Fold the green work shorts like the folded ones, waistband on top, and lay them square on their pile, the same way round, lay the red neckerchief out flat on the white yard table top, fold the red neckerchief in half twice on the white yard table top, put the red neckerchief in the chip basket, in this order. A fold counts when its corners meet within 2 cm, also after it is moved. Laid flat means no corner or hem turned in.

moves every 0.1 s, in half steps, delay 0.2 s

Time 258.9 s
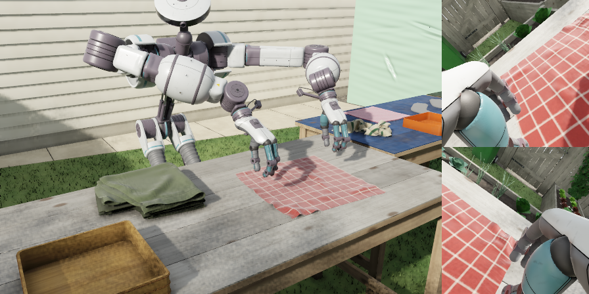C519 R531618543503600493553492415040t521528653i530588655m506589655e405528580 L602619597501600499468501595040t521472653i530411654m506412654e617555736

R498502520e502494501 L510500468496502499500
R498502513502500501500e502494501 L507500480
Re500500500 L503500492498502499500
hold
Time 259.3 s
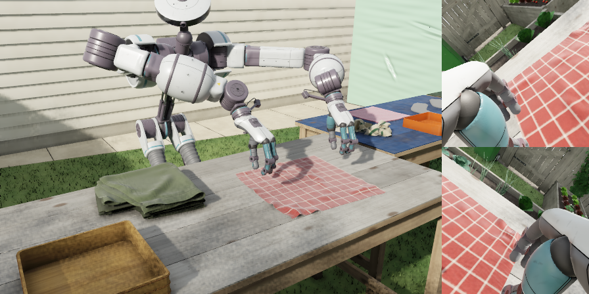C519 R530619549502600494553494415040t521528653i530588655m506589655e405527580 L605619588502600497469504595040t521472653i530411654m506412654e616556729

hold
hold
R494500515503500500500 L505502486
R487502532504502501500 L512504472502500501500
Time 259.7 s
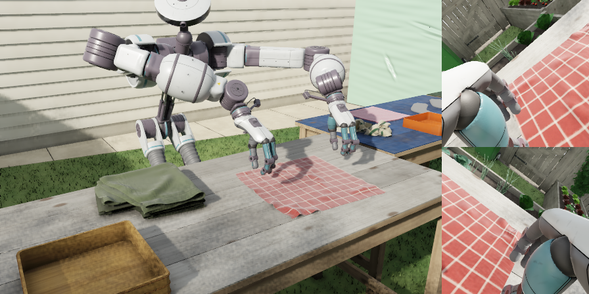C519 R530619550502600495553495415040t521528653i530588655m506589655e405527580 L605619587502600496470504595040t521472653i530411654m506412654e616556729

R480504552506502502500e490490503 L518506454505500503500e489498450
R478508563505502503500 L525508444505500503500e486496441
R475508570507502505500 L526510440505500503500
R474514572509504504500 L527514441506500502500
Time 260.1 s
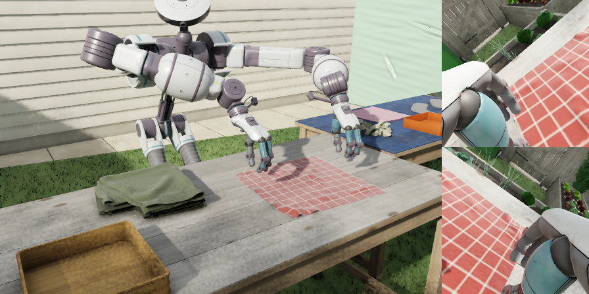C519 R527619557501600498552497415040t521528653i530588655m506589655e403526580 L608620581501600498470502595040t521472653i530411654m506412654e615556723

R475514570509504504500e490500500 L526514440508500503500
R475516570509504504500e499496502 L524516441508500503500
R476518569508504506500 L525518444505498503500
R477524570508506506500 L525522447505498503500
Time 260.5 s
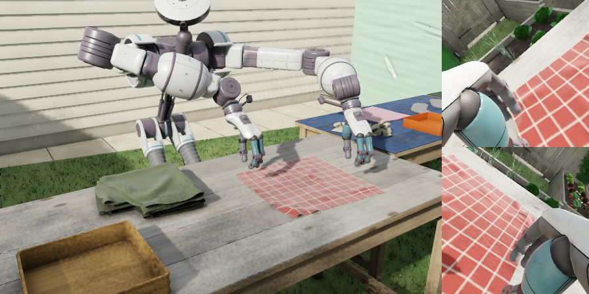C519 R522621572499600503550503413040t521528653i530588655m506589655e401526580 L613622569498600504470496595040t521472653i530411654m506412654e611557709

R480528569507506505500e510512497 L524526449505500503500
R481532565507506505500e514508498 L520532451506500502500
R483536554507506505500e517510497 L517534458504500501500
R487538542507506505500e520518497 L514534466504500501500
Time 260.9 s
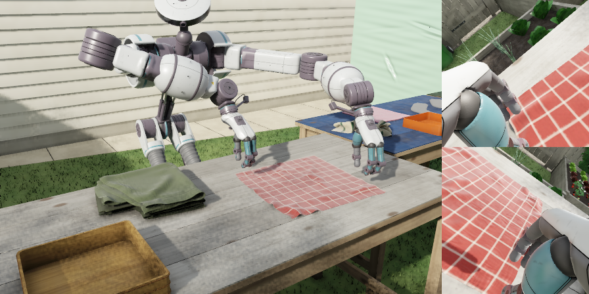C519 R517626586496600507546508412040t521528653i530588655m506589655e402527580 L618627558495600508470491595040t521472653i530411654m506412654e605560695

R493536527507504505500e515518496 L511532478504500501500
R497530515e510512497 L505528486
Re506506499 L503514495
R500504503 L501504498500500500500
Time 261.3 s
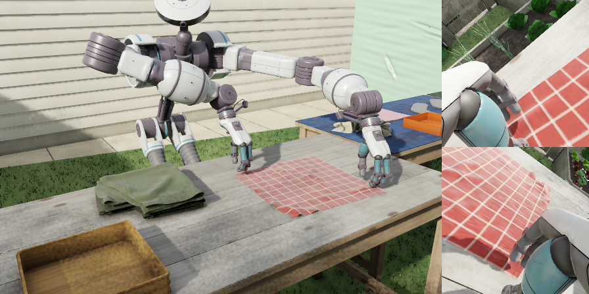C519 R515634594494599511543513411040t521528653i530588655m506589655e405529579 L620634552493599512470487595040t521472653i530411654m506412654e598563684

hold
L499500502
hold
R498502499
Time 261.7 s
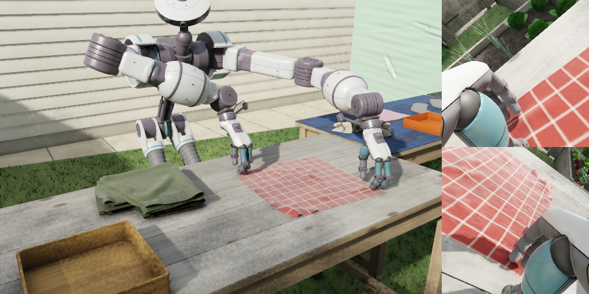C519 R515635594494599512543513411040t521528653i530588655m506589655e406530579 L620635552493599512470487595040t521472653i530411654m506412654e597564682

L500502500
R500504500 L500502500
R500504500 L500504500
R500504500 L500504500
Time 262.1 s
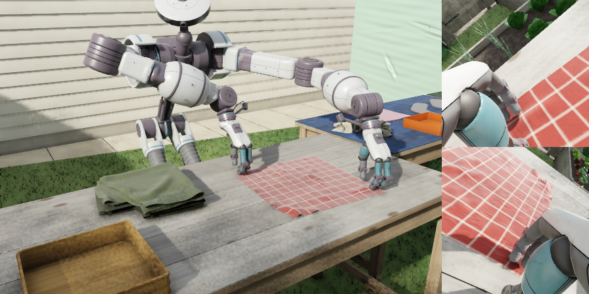C519 R515635594494599512543513411040t521528653i530588655m506589655e406530579 L620635552493599512470487595040t521472653i530411654m506412654e597565683

R500504500 L500506500
R499504502
R499504502 L499504502
R500504500 L499504502
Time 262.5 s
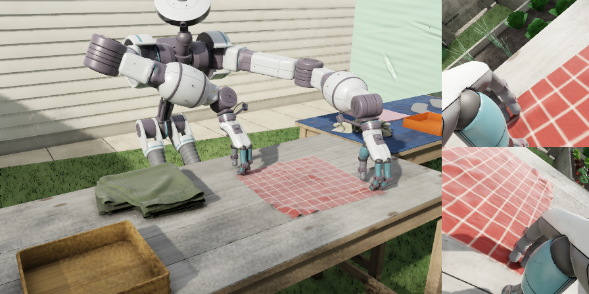C519 R515636594494599512543513411040t521528653i530588655m506589655e406531579 L620636552493599512470487595040t521472653i530411654m506412654e597565683

R500504500
R500504500 L500504500
L500502500
hold
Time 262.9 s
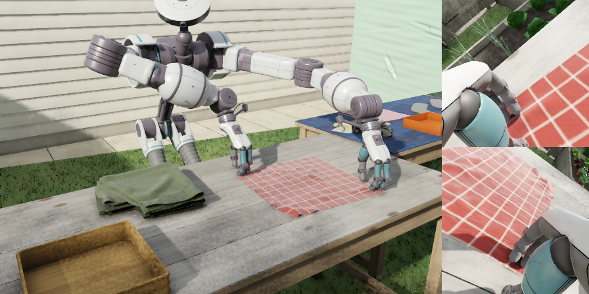C519 R515636594494599512543513411040t521528653i530588655m506589655e406531579 L620637552493599512470487595040t521472653i530411654m506412654e597565683

R500502500502500501500
hold
Ri499501499
hold
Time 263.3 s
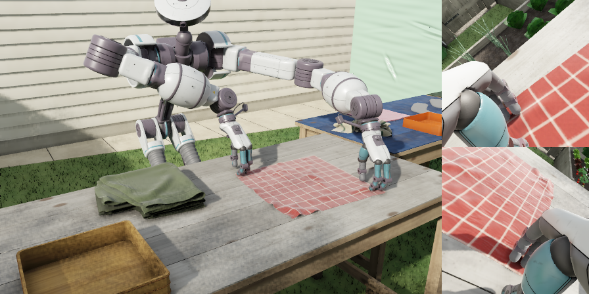C519 R515636594494599512543514411040t521528653i530588655m506589655e406532579 L620637552493599512470487595040t521472653i530411654m506412654e597565683

R499504502 L500502500
L500504500
hold
Ri500500501 L500506500i500500501
R497504500i501500501 L503506500
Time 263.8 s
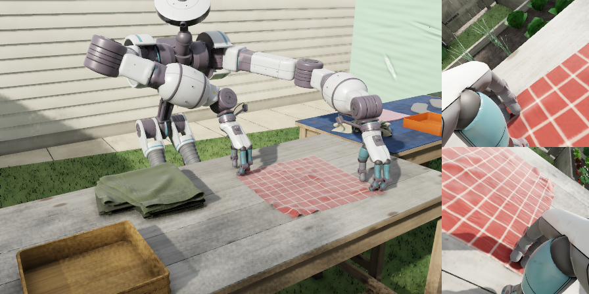C519 R515637594493599512543514411040t521528653i529589654m506588654e406532579 L620637552493599512470487595040t521472653i530411654m506412654e597566683

R496504502 L506506499m500499501
R493504503 L507506497
R493504503i500499500 L507506497
R493504503 L508506499
R492504504 L508506499
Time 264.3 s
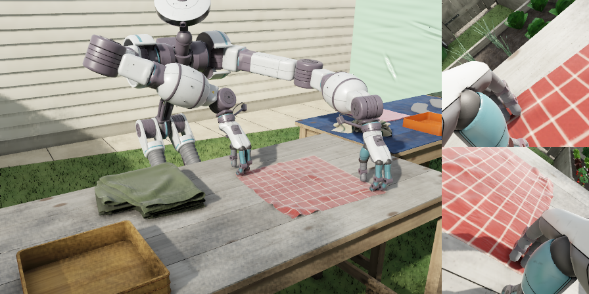C519 R514636595494599512543513411040t521528653i530589655m506589655e405532579 L621637552493599511470487595039t521472653i530413655m506413654e596566683

R492504504 L508508499
R493504503i499499500 L507508497
R493504503 L507506497m500498501
R493504503 L507506497
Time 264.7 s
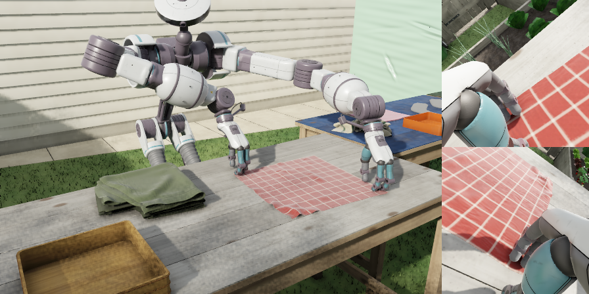C519 R513636595494599512543513411040t521528653i530589655m506589655e404532579 L622637552493599511470487595039t521472653i530413655m506413654e596566682

Ri500499500 Li500498500
Lm499497501
L501508498
hold
hold
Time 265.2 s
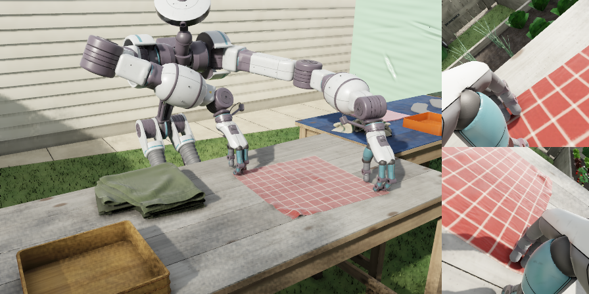C519 R512637596494599512543513411040t521528653i530588655m506589655e403532579 L623637551493599511470487595039t521472653i530412655m506413654e595566681

R500490500 L500494500i499498500
R502474497500500500500 L500480503500500500500
R506458485497498498500 L496464509497500498500i500499500
R511454474495496497500i500501500e487472505 L491456520495502497500i500501500m501501499
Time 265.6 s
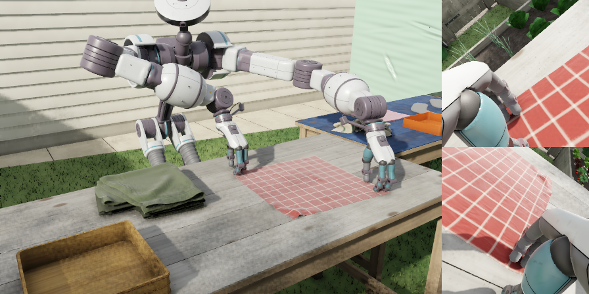C519 R511636596493599512543514411040t521528653i530588655m506589655e403532579 L623637551493599512470487595040t521472653i530411654m505412655e595566681

R516462460495494497500e489474505 L485462531495504497500
R523474447495492497500e499484504 L483474537496504499500
R526484440494494498500 L482488539496502499500m500501500
R527488438495494497500 L482492539496502499500
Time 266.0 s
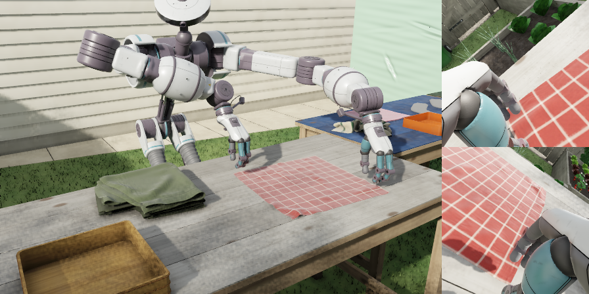C519 R514628591495599509545510411040t521528653i530588655m506589655e401527580 L622629555496600509471490595041t521472653i529411654m506411654e600563688

R527488438497494498500 L481490541496502499500
R524490439497494498500e504500501 L482490543497504500500e525488552
R526492440495494497500e512496501 L479492544497504498500
R526496440493494495500 L480496545497504498500
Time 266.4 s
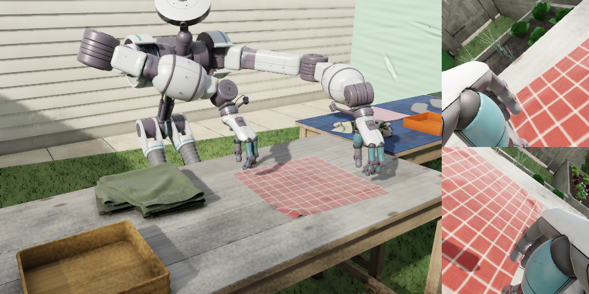C519 R519625578496600506549507413040t521528653i530588655m506589655e400527580 L618627562497600505472494596040t521472653i529411654m506412654e607561700

R527504438495494497500 L480502545
R527508438497494498500 L480506545497502500500
R526518440497494498500e515518496 L479512544497504500500
R523524443497494498500e520516497 L479518544
